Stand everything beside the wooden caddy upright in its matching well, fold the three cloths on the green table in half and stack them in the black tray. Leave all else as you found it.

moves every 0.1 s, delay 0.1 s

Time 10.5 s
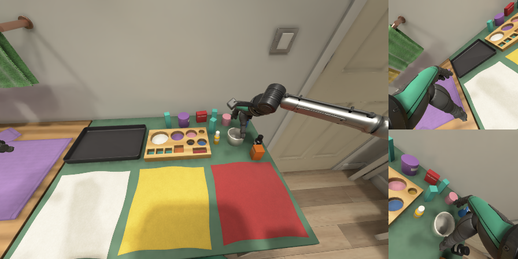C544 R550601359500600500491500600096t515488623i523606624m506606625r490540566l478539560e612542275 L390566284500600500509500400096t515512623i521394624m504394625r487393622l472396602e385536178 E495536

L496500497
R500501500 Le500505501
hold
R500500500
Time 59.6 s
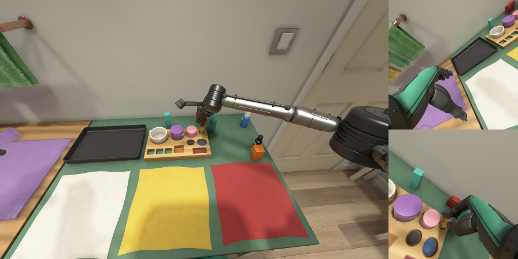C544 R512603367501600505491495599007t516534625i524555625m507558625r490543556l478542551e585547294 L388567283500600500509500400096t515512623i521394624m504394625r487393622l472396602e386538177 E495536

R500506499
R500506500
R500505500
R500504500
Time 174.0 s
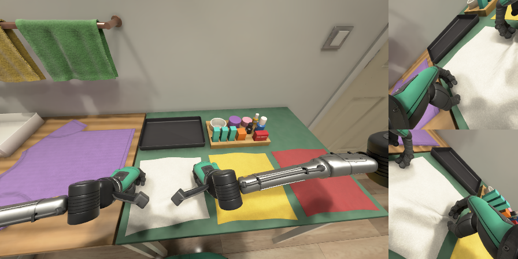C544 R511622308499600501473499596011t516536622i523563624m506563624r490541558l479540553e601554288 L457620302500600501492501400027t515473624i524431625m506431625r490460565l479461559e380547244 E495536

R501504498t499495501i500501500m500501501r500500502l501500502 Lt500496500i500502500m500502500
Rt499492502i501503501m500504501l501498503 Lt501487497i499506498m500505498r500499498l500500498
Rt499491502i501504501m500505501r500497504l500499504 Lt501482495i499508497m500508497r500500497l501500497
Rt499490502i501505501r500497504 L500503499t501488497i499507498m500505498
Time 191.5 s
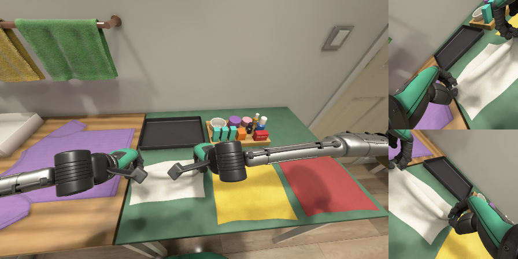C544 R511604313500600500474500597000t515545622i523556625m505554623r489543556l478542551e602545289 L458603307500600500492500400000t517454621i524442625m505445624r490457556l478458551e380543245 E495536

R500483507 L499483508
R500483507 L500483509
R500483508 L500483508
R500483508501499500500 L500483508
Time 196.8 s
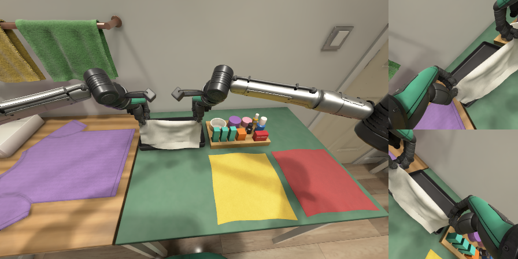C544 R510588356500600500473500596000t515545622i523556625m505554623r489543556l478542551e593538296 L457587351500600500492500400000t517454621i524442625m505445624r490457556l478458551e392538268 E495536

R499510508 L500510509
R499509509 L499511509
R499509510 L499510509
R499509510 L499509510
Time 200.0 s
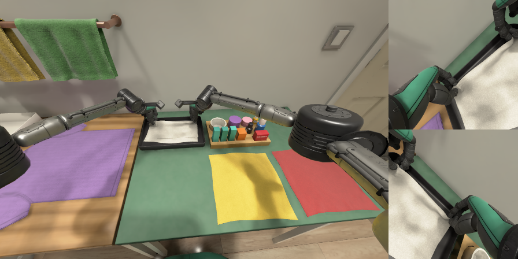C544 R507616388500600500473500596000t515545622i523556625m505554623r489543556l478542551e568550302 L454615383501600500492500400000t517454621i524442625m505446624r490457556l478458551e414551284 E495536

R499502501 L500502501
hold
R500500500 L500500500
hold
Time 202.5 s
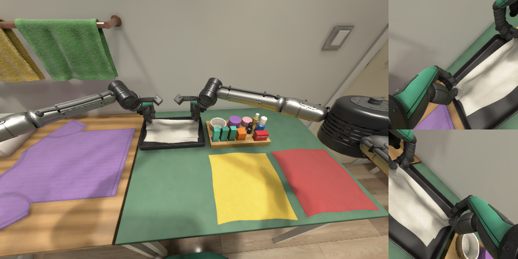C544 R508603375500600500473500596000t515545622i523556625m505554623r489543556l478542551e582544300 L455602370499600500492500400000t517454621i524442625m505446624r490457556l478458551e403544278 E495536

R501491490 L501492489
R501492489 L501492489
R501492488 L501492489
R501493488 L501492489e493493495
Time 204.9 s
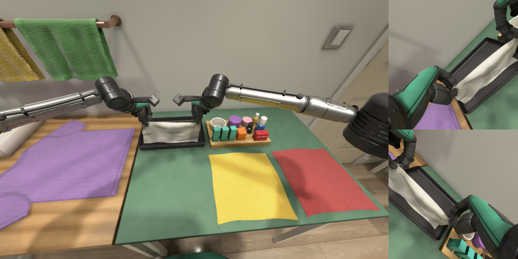C544 R509595361500600500473500596000t515545622i523556625m505554623r489543556l478542551e590541297 L456594357499600499492499400000t517454621i524442625m505445624r490457556l478458551e395540271 E495536

hold
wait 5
R500499500
R501498499
R500497499
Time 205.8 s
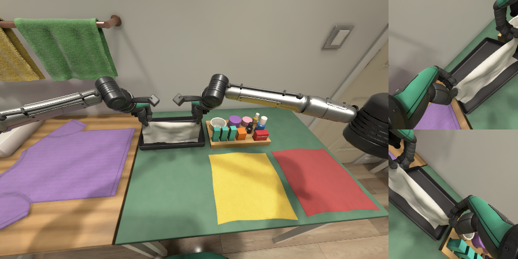C544 R509595361500600500473500596000t515545622i523556625m505554623r489543556l478542551e590541297 L456594357499600499492499400000t517454621i524442625m505445624r490457556l478458551e395540271 E495536

R500496499500501500500
R500496499 L500499499501500499500
R500496499
R500497499
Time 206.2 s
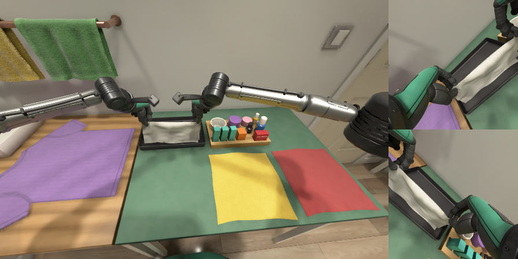C544 R509594361500600500474500597000t515545622i523556625m505554623r489543556l478542551e590540297 L456594356500600500492500400000t517454621i524442625m505445624r490457556l478458551e395540270 E495536

R500497499
hold
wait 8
R500500500 L500500501
R500501501 L500501501
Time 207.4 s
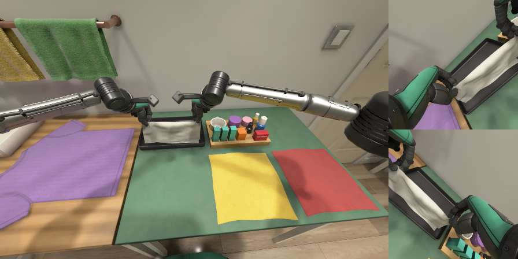C544 R509593361500600500474500597000t515545622i523556625m505554623r489543556l478542551e591540297 L456594356500600500492500400000t517454621i524442625m505445624r490457556l478458551e395540270 E495536

R500503503 L499502502
R500504504 L499503503
R499506505e497499501 L499505505
R498507506500499500500 L500506506
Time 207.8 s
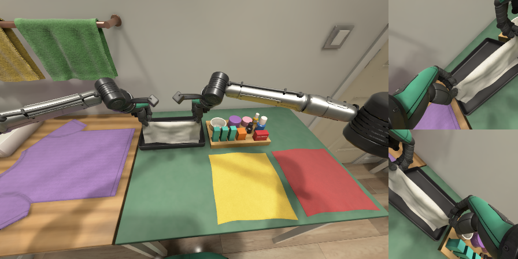C544 R509594362500600500474500597000t515545622i523556625m505554623r489543556l478542551e590541297 L456595358500600500492500400000t517454621i524442625m505445624r490457556l478458551e395541271 E495536

R498508507 L499507508
R499509508 L499508508
R500509509 L499509509
R499508509 L499508509
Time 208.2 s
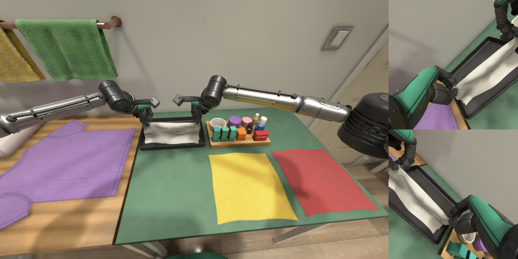C544 R509598365500600500473500596000t515545622i523556625m505554623r489543556l478542551e588542298 L456599361500600500492500400000t517454621i524442625m505445624r490457556l478458551e397542273 E495536

R498508509 L499508509
R499508510 L499507509
R499508510 L499508509
R499508510 L499508509
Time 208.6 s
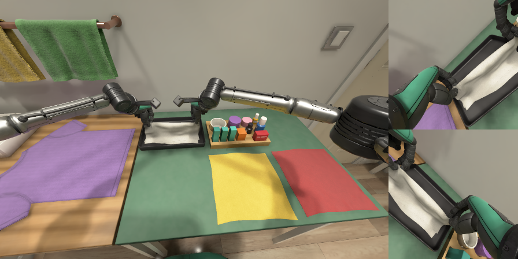C544 R509601369500600500473500596000t515545622i523556625m505554623r489543556l478542551e585543299 L455601364500600500492500400000t517454621i524442625m505445624r490457556l478458551e399544274 E495536

R499508510 L499508509
R499508510 L499507509
R498508509 L500507509
R499508509 L499508509
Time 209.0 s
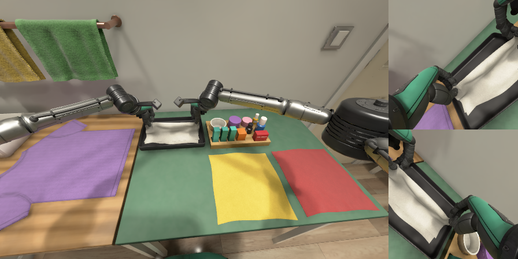C544 R508605373500600499474501596000t515545622i523556625m505554623r489543556l478542551e583545299 L455605368500600500492500400000t517454621i524442625m505446624r490457556l478458551e401545276 E495536

R500509509 L499508508500500501500
R499509509 L499508508
R498508510 L499508508
R499508510 L499509508
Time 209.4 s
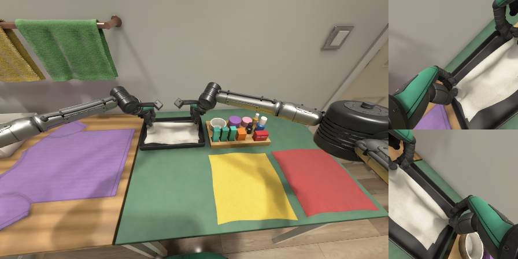C544 R508608377500600499473501596000t515545622i523556625m505554623r489543556l478542551e579547300 L455608372500600500492500400000t517454621i524442625m505446624r490457556l478458551e404547278 E495536

R499509509 L499508509
R500509508 L499508509
R499509508 L500508508e508501506
R499509508 L499509507
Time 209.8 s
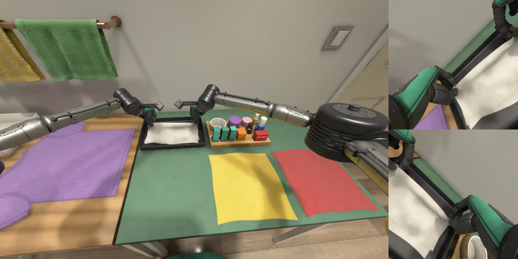C544 R508613381500600499473501596000t515545622i523556625m505554623r489543556l478542551e575549301 L454612376500600500492500400000t517454621i524442625m505446624r490457556l478458551e408548281 E495536

R499509507 L500508507
R499508506e493501501 L499507506
R500507505e494500501 L499506505
R499505505 L500505504
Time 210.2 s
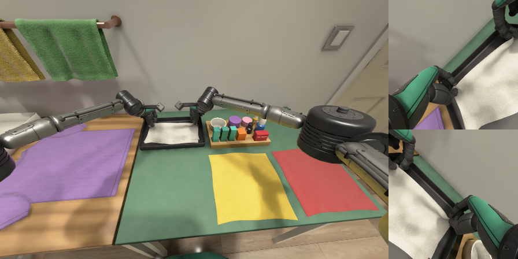C544 R507616383500600500473501596000t515545622i523556625m505554623r489543556l478542551e572550301 L454615378500600500492500400000t517454621i524442625m505446624r490457556l478458551e410549282 E495536

R500503503 L500503503
R500502502 L500501502
hold
L500500500
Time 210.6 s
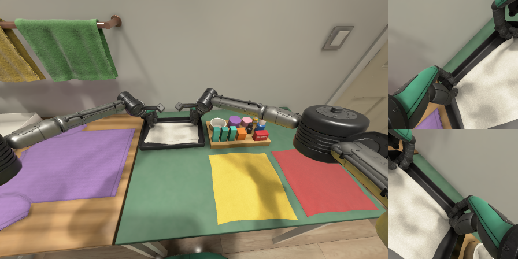C544 R507617385500600500473500596000t515545622i523556625m505554623r489543556l478542551e571550301 L454616380500600500492500400000t517454621i524442625m505446624r490457556l478458551e412550282 E495536

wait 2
Rt503519491i499488495m500492496r500500501 Lt501483492i497513495m501509495r500501500l500500501
Rt501508497i500494498m501497499r501498503l501499503 Lt500494498i498508498m501504498r500501502l500500503
Rt500494501i500501500m501503501r500499505 Lt499507502i500501499m501497500r500501505l501502506
Rt499490503i500504501m501505502r500499505l501498507 Lt498511503i500499500m500495501r500502506l501502507
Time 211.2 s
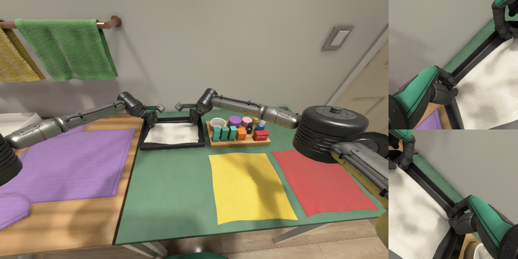C544 R507618385500600500473500596000t516545622i524556625m506554623r490542557l478541552e570551301 L454617380500600500492500400000t517454621i523441625m506445624r490457557l478458552e412550282 E495536

Rt499488503m500506502r500499504 Lt498512503m500495501r500501504
Rt499492501r500500502 Lm500497501l501501503
Rt500494500i500505500m500505500r500500502l500500502 Lt499507500i500495500m500495500r500500502l500500501
Rt500495500i500505500m500505500r500500502 Lt500505500i500495500m500495500l500500501
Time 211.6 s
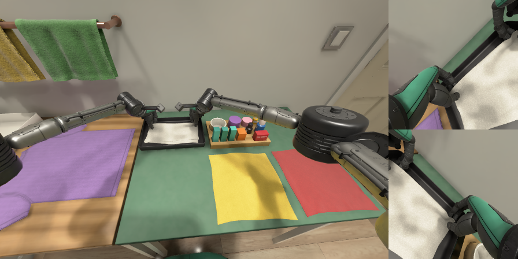C544 R507618385500600500473500596011t515533625i524559626m506560625r490541563l479539558e570551301 L454617380500600500492500400011t515466625i523441625m506440625r490459563l479461559e412550282 E495536

Rr500500502 Lr500500502
Rt500498500r500500502 Lr500500502
Rr500499501
Rr500499501 Lr500501501
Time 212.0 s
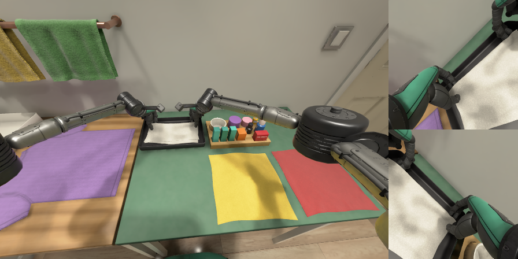C544 R507618385500600500474500596020t515529624i524564626m506565626r490540566l479539560e570551301 L454617380500600500492500400021t515471625i523436625m506435625r490459566l478461560e412550282 E495536

Rt500496500i500505500m500504500 Lt500505500i500495500m500495500
Rt500495500m500505500 Li500494500
Ri500505500
Lt500502500
hold
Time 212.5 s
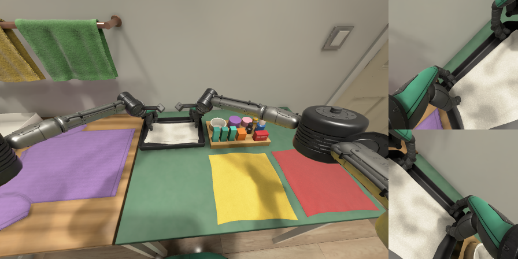C544 R507618385500600500474500596030t515524624i524570626m506570626r490540566l479539560e570551301 L454617380500600500492500400031t515476625i523430625m506430625r490460566l478461560e412550282 E495536

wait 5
R500498499 L500498500
R500497499 L500497500
R500494500 L500494500
R500491500 L500492499
R500487500 L500488500
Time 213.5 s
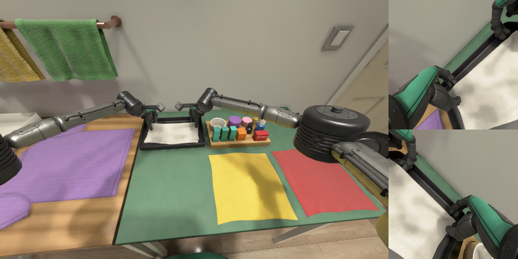C544 R507617385500600500474500596030t515524624i524570626m506570626r490540566l479539560e571550301 L454616380500600500492500400031t515476625i523430625m506430625r490460566l478461560e411550282 E495536

R500485499t500499500m500501500 L500486499t500501500m500499500
R500482499 L500483499
R500481497t500498500i500502500m500502500 L500481497t500502500i500498500m500498500
R500480494t500498500 L500480495m500498500
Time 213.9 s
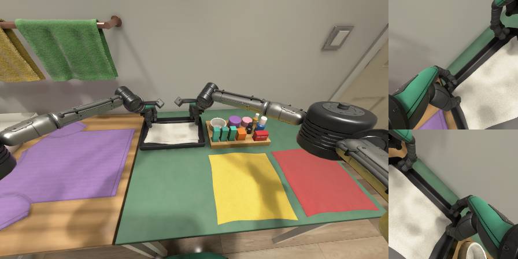C544 R507611385500600500474500596031t515524624i524570626m506570626r490540566l479539560e572548302 L454611379500600500492500400032t515477624i523430625m506430625r490460566l478461560e410548282 E495536

R500481491t500498500m500502500 L500481492t500502500i500498500m500498500
R500482489t500496500i500503500m500503500 L500483489t500503500i500497500m500497500
R499484487t501498500i500502500m500502500 L500484488i500498500m500498500
R500486487t501496500i500504500m500503500e510491499 L500487488t501504500i500497500m500497500e490491494
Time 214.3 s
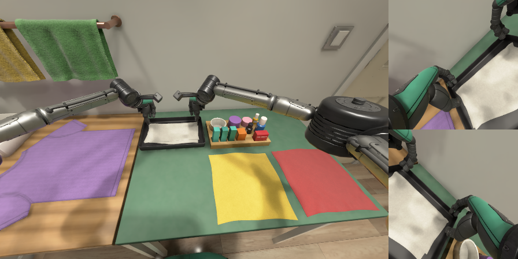C544 R507604382500600500473500596036t514521624i524573626m506573626r490540566l479539560e576545301 L454603377500600500492500400037t514479624i523427625m506427625r490460566l478461560e407545280 E495536

R499487489t500498500i500501500e508491499 L500488489t501502500
R500490491t500497500i500503500m500503500 L500490491t500503500i500497500m500497500
R500492493i500501500 L500492493t500502500
R500494495t500498500i500502500 L499495495t500502500
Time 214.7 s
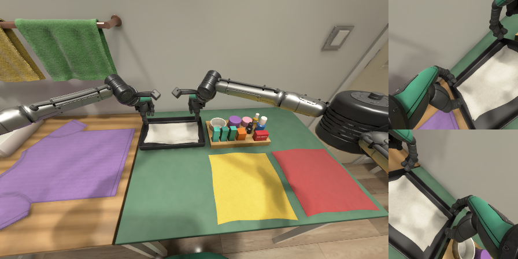C544 R507598377500600500474500596043t515518624i524576626m506576626r490540566l479539560e579542301 L454598372500600500492500400043t515482624i524424625m506424625r490460566l478461560e403542278 E495536

R500496497 L500497497m500499500
L500498499500500499500
L500499500
hold
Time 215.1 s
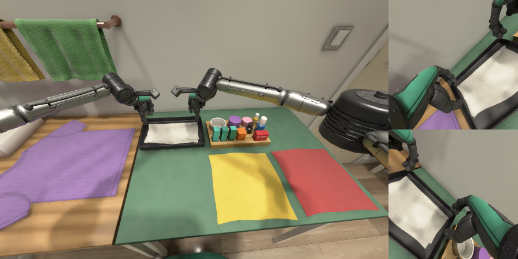C544 R507597376500600500474500596046t515516624i524577626m506577626r490540566l479539560e580541301 L454597371500600500492500400046t515484624i524423625m506422625r490460566l478461560e402541277 E495536

hold
hold
R501500498 L501499498
R502500495t500499500i500501500m500501500 L502499496t500501500i500499500
R504499492 L503499492
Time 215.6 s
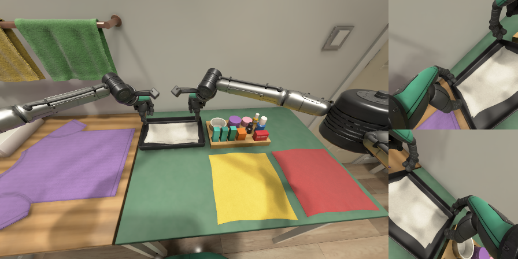C544 R507597375500600500474500596046t515516624i524578626m506577626r490540566l479539560e580541301 L454597370500600500492500400046t515484624i524423625m506422625r490460566l478461560e402541277 E495536

R505498488t500498500i500502500m500502500 L505498488t500502500i500498500m500499500
R507497484 L507497483
R508497479t500498500i500502500m500502500 L509497479t500502500i500498500m500498500
R511497475 L511496475m500498500
